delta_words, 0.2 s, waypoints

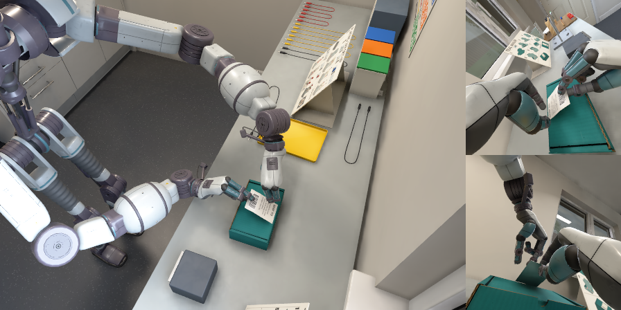R 39 979 574, 89 34 -31, 24 -92 -30, 0, tips 22 52 152, 25 68 154, 9 55 79. L 120 968 587, 15 99 -5, 6 5 100, 8, tips 21 -38 153, 23 -78 155, 9 -54 93. Base. Camera 1878, -1 79 61, 100 1 0

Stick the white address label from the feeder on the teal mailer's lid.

R left 6 down 17 away 3 tipaway 0t500504499i501495498m500500500 L left 12 down 11 near 30 tipnear 1 close 1t500500500i500500500m499500499 B500500500
